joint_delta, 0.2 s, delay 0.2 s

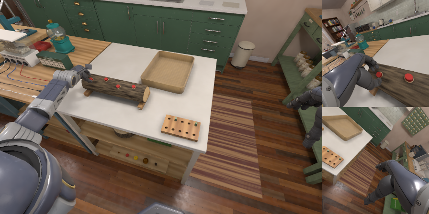R joints 72 90 -52 122 82 -98 46, 402 -258 364, 0 0 -100, 100 0 0, 96, tips 15 -12 123, 21 106 124, 4 106 125, -13 107 122, -28 104 102. L joints 66 64 -74 49 43 -26 43, 642 605 133, 46 -2 -89, -65 -69 -32, 30, tips 15 -24 124, 24 -69 126, 6 -69 125, -10 -40 64, -22 -40 58. Torso joints 633. Camera 108 22 670, 62 18 -77, 27 -96 0

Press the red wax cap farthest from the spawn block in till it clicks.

R499500500499500500500500 L525512492541501474512499t500500500i500500500m500500500r500500502l501500502
